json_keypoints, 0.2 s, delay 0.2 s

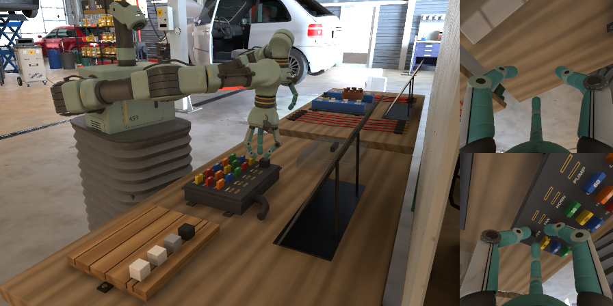R 511 144 966, -6 -2 -100, -97 -24 6, 28, tips 0 -19 142, 21 11 145, -21 11 145. L 359 442 1041, 0 0 -100, 24 -97 0, 71, tips 0 43 146, 37 -22 146, -37 -22 146. Base. Camera 1135 -644 1334, -65 68 -34, 72 69 -1
{"right": {"points": [517.7, 145.7, 1086.2, 534.4, 149.5, 965.0, 487.7, 137.8, 967.9], "thumb": [0.0, -18.9, 142.2], "index": [21.2, 10.7, 144.9], "middle": [-21.1, 10.7, 145.0]}, "left": {"points": [359.2, 441.8, 1161.1, 370.2, 397.6, 1041.2, 348.1, 485.6, 1041.0], "thumb": [0.0, 43.4, 146.5], "index": [37.5, -21.9, 146.3], "middle": [-37.5, -21.9, 146.3]}, "base": [0.0, 0.0, 0.000]}

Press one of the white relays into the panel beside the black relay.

{"right": {"points": [544.0, 24.3, 1087.0, 567.2, 30.1, 965.8, 510.0, 15.9, 968.5], "thumb": [0.0, -26.7, 145.8], "index": [23.9, 13.4, 146.2], "middle": [-24.3, 13.3, 146.4]}, "left": {"points": [360.0, 440.9, 1161.1, 371.0, 396.6, 1041.1, 348.8, 485.0, 1041.1], "index": [37.8, -22.0, 146.3], "middle": [-37.8, -22.0, 146.3]}, "base": [-0.1, 0.2, 0.000]}
